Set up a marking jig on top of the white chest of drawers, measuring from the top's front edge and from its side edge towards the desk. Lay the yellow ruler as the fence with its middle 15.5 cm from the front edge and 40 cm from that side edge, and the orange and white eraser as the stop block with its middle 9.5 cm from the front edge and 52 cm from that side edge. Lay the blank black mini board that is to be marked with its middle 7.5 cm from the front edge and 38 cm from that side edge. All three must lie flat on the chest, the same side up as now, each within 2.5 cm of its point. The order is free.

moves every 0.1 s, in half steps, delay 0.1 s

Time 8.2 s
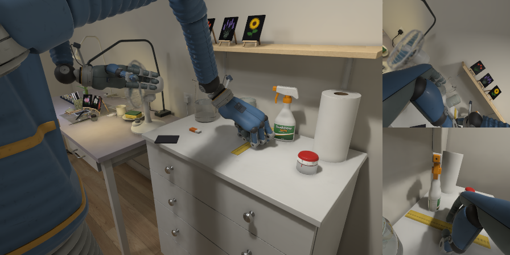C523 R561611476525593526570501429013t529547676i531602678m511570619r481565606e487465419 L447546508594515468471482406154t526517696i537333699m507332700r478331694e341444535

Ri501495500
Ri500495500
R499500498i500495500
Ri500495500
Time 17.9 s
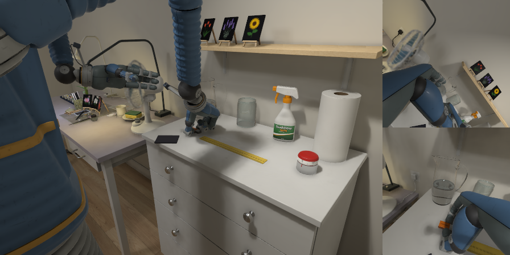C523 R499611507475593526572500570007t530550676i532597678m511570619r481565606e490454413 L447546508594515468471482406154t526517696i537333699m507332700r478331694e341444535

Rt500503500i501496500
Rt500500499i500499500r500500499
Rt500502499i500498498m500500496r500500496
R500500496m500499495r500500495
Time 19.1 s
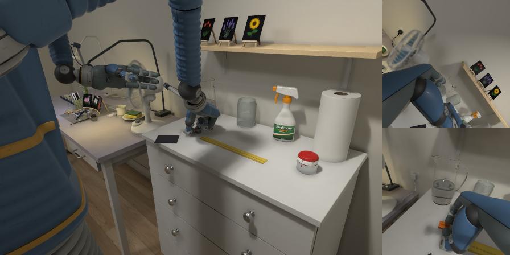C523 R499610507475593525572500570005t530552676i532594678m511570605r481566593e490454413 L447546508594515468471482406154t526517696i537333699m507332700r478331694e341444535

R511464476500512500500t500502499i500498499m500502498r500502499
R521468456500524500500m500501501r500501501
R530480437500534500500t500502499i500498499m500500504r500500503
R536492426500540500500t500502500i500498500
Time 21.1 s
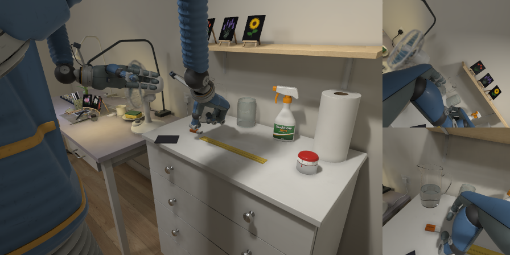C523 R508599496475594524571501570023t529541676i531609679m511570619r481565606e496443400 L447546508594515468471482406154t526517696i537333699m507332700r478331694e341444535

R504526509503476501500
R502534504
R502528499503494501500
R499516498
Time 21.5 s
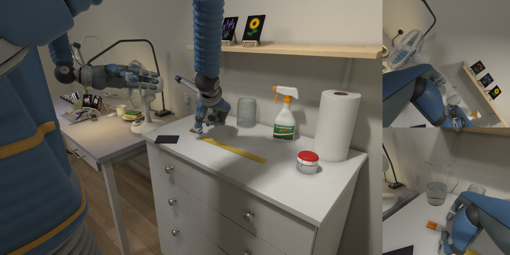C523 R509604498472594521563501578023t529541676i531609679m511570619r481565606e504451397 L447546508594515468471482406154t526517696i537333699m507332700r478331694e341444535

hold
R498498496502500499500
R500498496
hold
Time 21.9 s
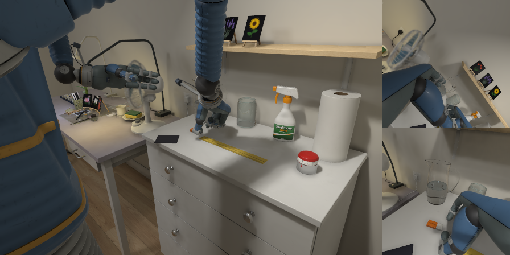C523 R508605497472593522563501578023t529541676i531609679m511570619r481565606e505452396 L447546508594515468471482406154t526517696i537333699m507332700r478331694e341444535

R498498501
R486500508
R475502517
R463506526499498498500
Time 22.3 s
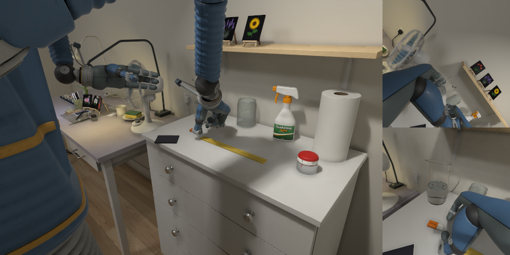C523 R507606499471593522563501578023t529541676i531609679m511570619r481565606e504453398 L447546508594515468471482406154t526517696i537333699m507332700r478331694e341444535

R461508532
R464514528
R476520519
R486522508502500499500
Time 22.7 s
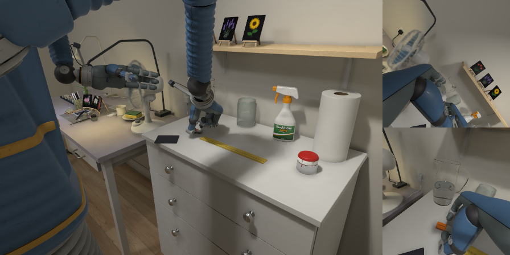C523 R500608504472594521562501578023t529541676i531609679m511570619r481565606e498454405 L447546508594515468471482406154t526517696i537333699m507332700r478331694e341444535

R494516501
R499506498
hold
Ri499501500
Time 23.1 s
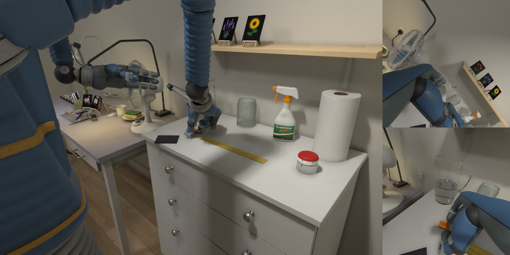C523 R500611505472594522562500579022t530541676i531609678m511570619r481565606e498456406 L447545508594515468471482406154t526517696i537333699m507332700r478331694e341444535

hold
hold
Rt500506500i501496500
hold
Ri501495500
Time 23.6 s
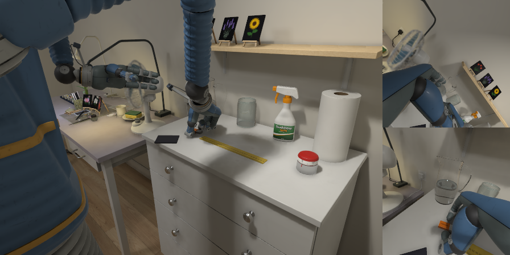C523 R500611505472594522562500579017t530545676i531606678m511570619r481565606e498456406 L447546508594515468471482406154t526517696i537333699m507332700r478331694e341444535

R498500496t500503500i500496500
Ri500496500
Ri500496500
Rt499502500i500496500
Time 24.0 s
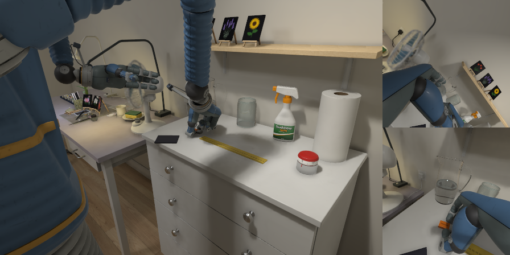C523 R500611505472594522562500578012t530548676i532602678m511570619r481565606e498457406 L447546508594515468471482406154t526517696i537333699m507332700r478331694e341444535

Rt499503500i500496500
Ri500496500
Rt500503500i501496500
R501502497t500503500i501496500
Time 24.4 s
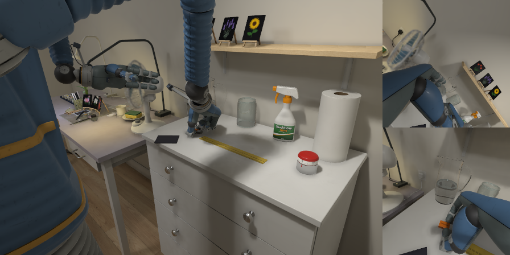C523 R499611505472594522562500578007t530551676i532597678m511570619r481565606e498456406 L447546508594515468471482406154t526517696i537333699m507332700r478331694e341444535

R501500497t500503500i501496500
Rt500499500i499500500
Rt500501499i500499499m500500497r500500497
Rt500502499i500498498m500499495r500500495
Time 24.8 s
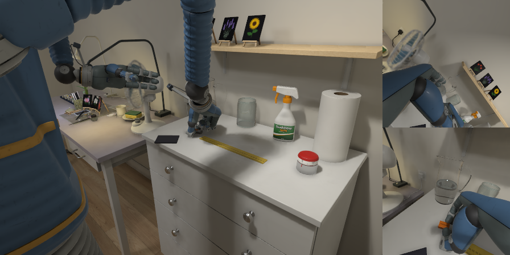C523 R500611505472594522562500578006t530551675i532596678m511570619r481565606e498457406 L447546508594515468471482406154t526517696i537333699m507332700r478331694e341444535

Rm500499495
Rt499504500i500497500m500500495r500500495
Ri500497500m500500495r500500495
Rt500503500m500500495
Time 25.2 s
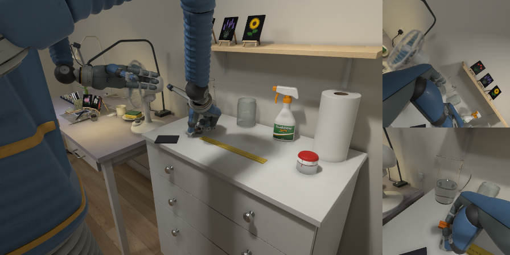C523 R500611505472594522562500578005t530552675i532595678m511570612r481565599e498457406 L447546508594515468471482406154t526517696i537333699m507332700r478331694e341444535

Rt500504499i501496499m500500495r500501496
R501494497m500500495r500501496
R500482496m500500495r500501496
R502470490500504500500t500503499m500500495r500501496
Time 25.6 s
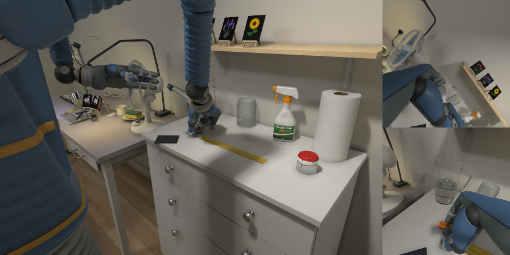C523 R500610505472594522562500578004t529552676i533595678m511570606r481566594e498456406 L447546508594515468471482406154t526517696i537333699m507332700r478331694e341444535

R509464475500514500500t500502500i500498499m500502497r500502498
R518470455500524500500m500501501r500501501
R527482441500534500500m500501504r500500503
R532492432500540500500t501503499i500497499
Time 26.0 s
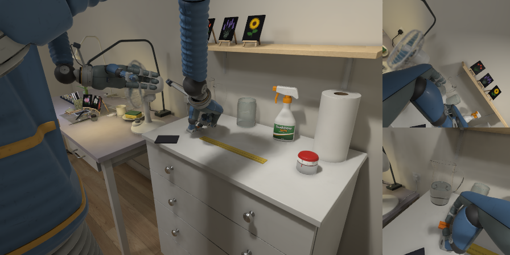C523 R503605499476594526572500570005t529552676i532595678m511571605r481567594e494448406 L447545508594514468471482406154t526517696i537333699m507332700r478331694e341444535

R535498429500544500500r500500501
R538500425498544501500t501504498m500500499r500501499
R536500426498544501500i501496498m500500497r500501498
R536498426498544501500m500501496r500501497
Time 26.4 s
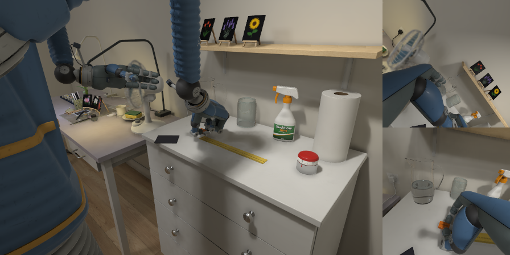C523 R510605487483593532588500547005t529552676i532595679m511571605r481568594e488444408 L447546508594514468471482406154t526517696i537333699m507332700r478331694e341444535

R532500428498544501500t501504499r500501497
R535500429497544499500m500501498
R535500429496544500500
R535500429496544500500
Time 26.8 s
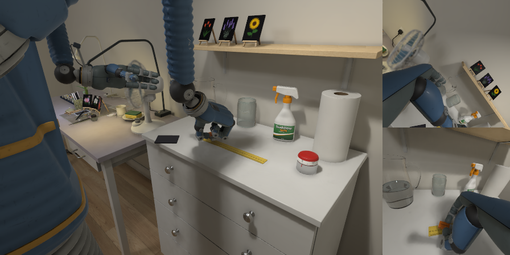C523 R517605474492593536598500521006t530552676i533595678m511572602r481569591e483441411 L447546508594514468471482406154t526517696i537333699m507332700r478331694e341444535

R535498429497544499500
R535500429497544499500
R533500429498544501500
R534498431498544501500e493506509
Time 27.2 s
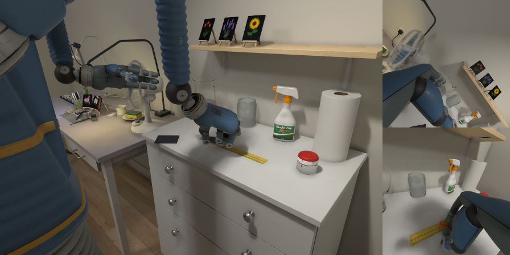C523 R524605462502593536600500493006t530552676i533595678m511572602r481569591e478440414 L447546508594515468471482406154t526517696i537333699m507332700r478331694e341444535

R535498429497544499500e508508499
R535498429497544499500
R533502429498544501500
R534500431498544501500
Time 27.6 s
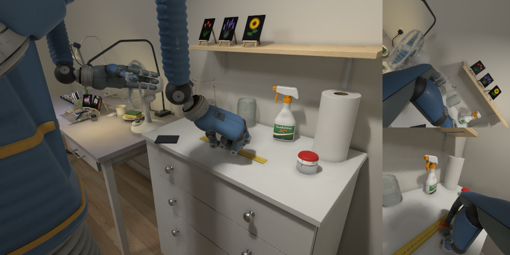C523 R531605449512593534594500466006t530552676i533595678m511572602r481569591e480440412 L447546508594515468471482406154t526517696i537333699m507332700r478331694e341444535

R536498431498544501500
R535498433497544499500
R534500436497542499500
R530502442500538500500
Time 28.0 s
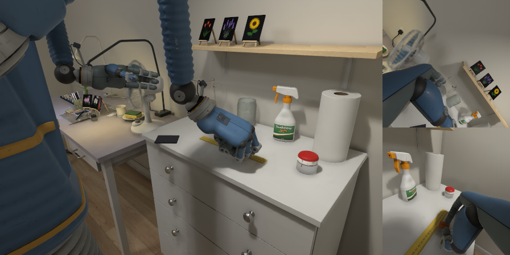C523 R538605437521593529581500441006t530552676i533595678m511572602r481569591e480441413 L447546508594515468471482406154t526517696i537333699m507332700r478331694e341444535

R525510450500532500500
R518520462500524500500
R510526478498514501500
R504526490
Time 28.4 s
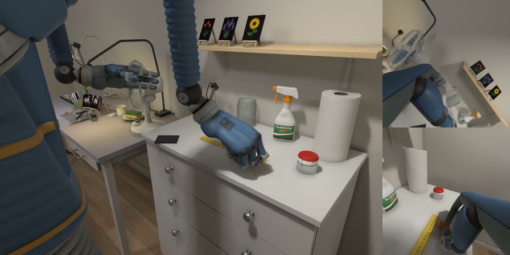C523 R542609430525593525570501429006t530552676i533595678m511572602r481569591e484444412 L447546508594515468471482406154t526517696i537333699m507332700r478331694e341444535

R500514496
Ri500497499
Rt501503500m500499502r500499502
Ri500498500m500499504r500499503
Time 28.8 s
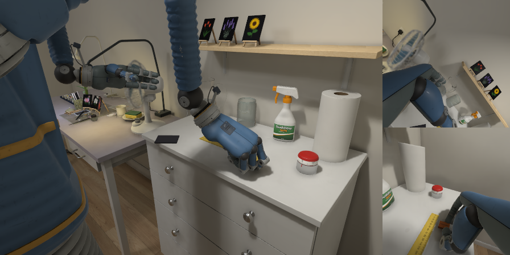C523 R542611430525594525570500428005t530552676i532595678m511572602r481568591e484446413 L447546508594515468471482406154t526517696i537333699m507332700r478331694e341444535

Rt500502499m500499505r500498504
Rm500499505r500499504
Li498500500m500515500r500506501
Li494500500m500555488r499536498
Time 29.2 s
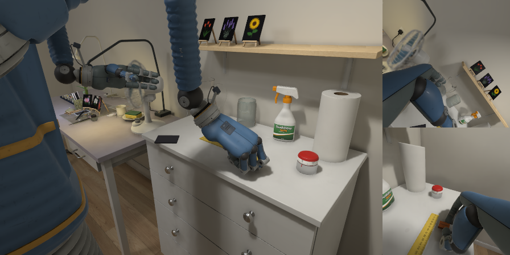C523 R542611430525594525570500428005t530552676i532595679m511570608r481567596e484446413 L447546508594515468471482406154t526517696i537333698m507335700r478332694e341444535

Li491500499m502587453r501590469
Li492500499m503577429r503594429
Lm503541441r505560419
Lr503517444
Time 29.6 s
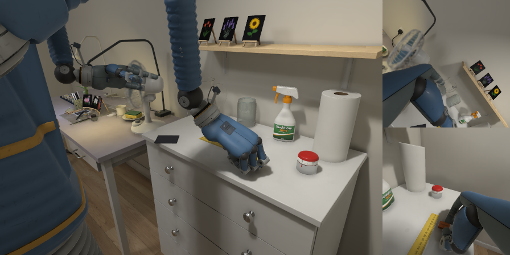C523 R542611430525594525570500428005t530552676i532595679m511570609r481567596e484446413 L447546508594515468471482406110t526517696i527336699m510428633r481435629e341444535

Lm501503489r501501479
Lm501500492r500500494
Rt500502500m500500501r500500501 L502500495501500502500t500495502i500507501
Rt500501500i500499500m500500501r500500501 L505508491503500507500t500488502i500513501
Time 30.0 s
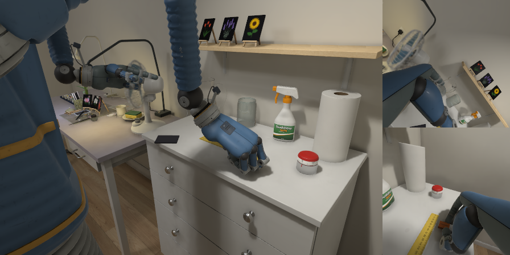C523 R542611430525594525570500428005t530552676i532595679m511570609r481567597e484446413 L447546508594515468471482406107t527517697i527339699m511430620r481436607e341444535

R499498498t500499500i500501500m500500499r500500499 L510518487506500515500i500512500
Rt500497500i500503500m500500499r500500499 L516534480510498524500t500487500
R501496497t500496500i499504500 L521544474513498531500t499489500i499508499
Rt500494501i499507500m500500502r500500501 L526552469514498538500t499490500i499513500
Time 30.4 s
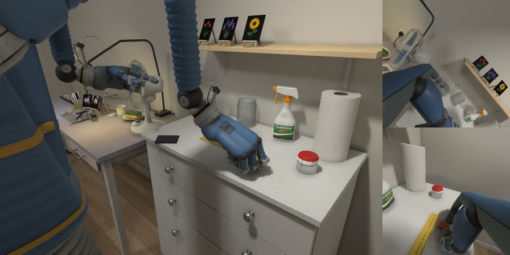C523 R542611430525594525570500428009t530549676i532598679m511570608r481567596e484446413 L449552505591528470474483405083t527500698i527352699m511430620r481436607e350440530

R500490496t500488501i498514499m500500506r500499505 L530556468515498541500t500489500i500513500
R500474496t500492500i499511499m500500508r500498508 L530558468516496543500t500489500i500512500
R504458490t500496500i499506500m500500508r500498508 L529560466516496543500t500490500i500512500
R520446470t500500499m500500505 L529558466516498543500t500490500i500511500e622458383
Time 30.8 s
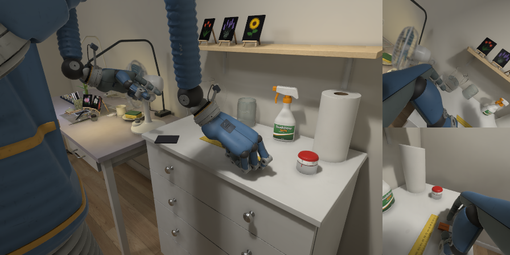C523 R543607430525594525570500428024t529540676i530610678m511570616r481565604e483443411 L454565501581553475480486403062t526487698i526369700m511430620r481436607e370432516

R536442448i500499500m500500503 L532560467516498543500t500490500i500505500e619462371
R553446425r500500501 L532560469518498542500t500490500i500503500
R561452413m500500501r500500501e529464444 L533560466519498544500t500499500i500505500r500500499
R565456407 L532560469519498544500i500501500
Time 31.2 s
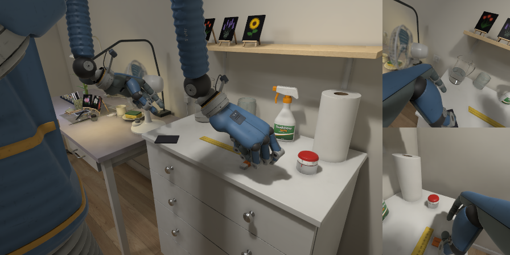C523 R551598418525594525570501429024t529540676i531609678m511570619r481564606e486433402 L459578496565574482484490402048t526477698i526376700m511430620r481436607e391426493

R565456407 L532560469516498543500t500499500i500502500e589502362
R566454409 L531560470515498541500t501487499i501510499m500500497r500500497e572520398
R564454410 L528558473516498537500t500495500i500499500m499500500r500500501e559534434
R565452412498502496500 L521560478513498531500r500500501e549548473
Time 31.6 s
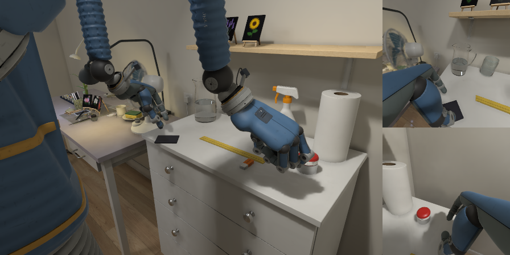C523 R564590402524594526570502429024t529540676i531609678m511570619r481564606e492426389 L465591491543590491487496401039t527471698i527383699m511430618r481436605e405428473

R563454412 L513560484510498524500m500500502e539560510
R559456414 L504552494506498515500e525560539
R553460421 L499538498503500507500e513550547
R545464433 Le505532537
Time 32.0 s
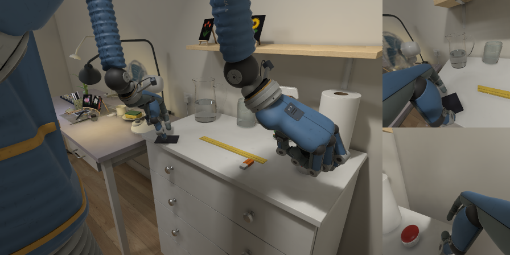C523 R576583387524594526570501429024t529540676i531609678m511570619r481564606e496421375 L466601489532595496489499401045t526474698i527376700m511430620r481436606e410437476

R536470446
R526476459 L498496501500500500500
R518482471
L498498501
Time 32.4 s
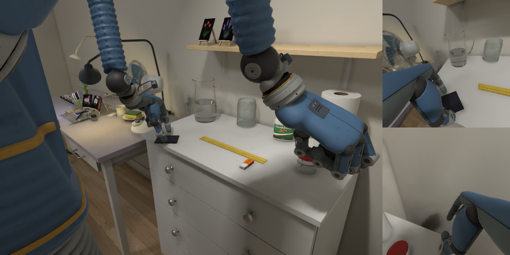C523 R582579378525594526570501429024t529540676i531609678m511570619r481564606e497419368 L466602489531595496488499401045t526474698i527376700m511430620r481436606e410438478

hold
hold
hold
R497496499
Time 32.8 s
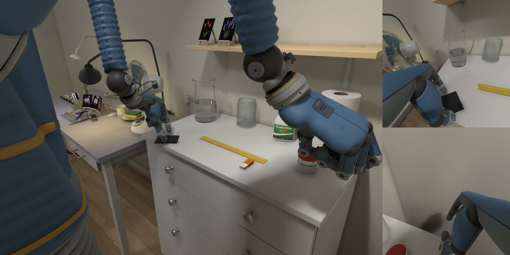C523 R582579378525593525570500428024t529540676i531609678m511570619r481564606e497419369 L466602489531595496489499401045t526474698i527376700m511430620r481436606e410438478

hold
hold
R496496500 L496496500
L494494501
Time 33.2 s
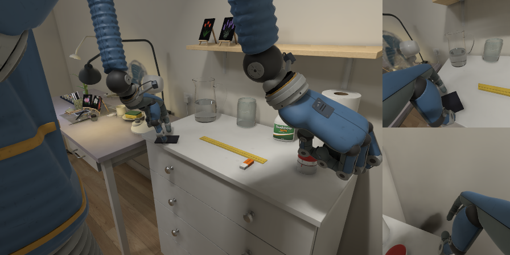C523 R583579378525593525570500428024t529540676i531609678m511570619r481564606e497419369 L466602489531595496489499401045t526474698i527376700m511430620r481436606e410438478

hold
R496494502 L496496500
hold
hold
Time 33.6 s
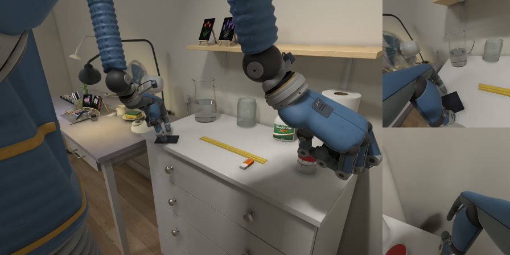C523 R582579378525593525570500428024t529540676i531609678m511570619r481564606e497419369 L466602489531595496489499401045t526474698i527376700m511430620r481436606e410438478

hold
L498500501e500512515
L499504503499500498500e497518529
L499510503e498524536
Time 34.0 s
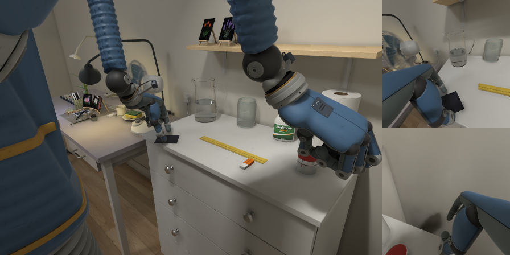C523 R582579378525593525570500428024t529540676i531609678m511570619r481564606e497419369 L466602489531595496489499401045t526474698i527376700m511430620r481436606e410439480

L497512503e501526532
L498512501e501526528
L497510499e503522523
L495512498e504522516
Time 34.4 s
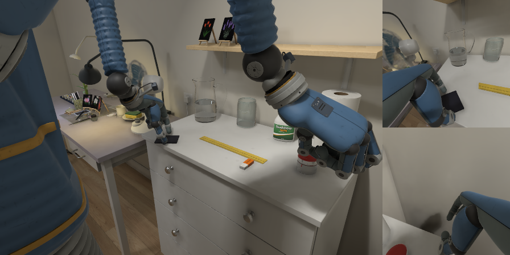C523 R582579378525593525570500428024t529540676i531609678m511570619r481564606e497419369 L466605489532595495488499401045t526474698i527376700m511430620r481436606e409443485

L496510500e506518508
L497496499e500502500
L497496499
hold
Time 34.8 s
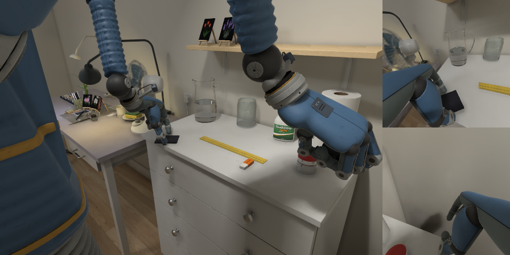C523 R582579378525593525570500428024t529540676i531609678m511570619r481564606e497419369 L466605489532595496488499401046t526474698i527376700m511430620r481436606e409443485

hold
hold
hold
L496498500
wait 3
Lt500491500i500504500
Lt500490500i500505500
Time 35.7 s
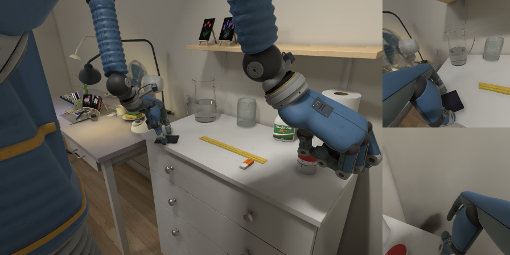C523 R582579378525593525570500428024t529540676i531609678m511570619r481564606e497419369 L466605489532595495488499401044t526473698i527377700m511430620r481436606e409443485

Lt500491500
Lt500492499i500505500
Lt500494500i500505500
Lt500494500
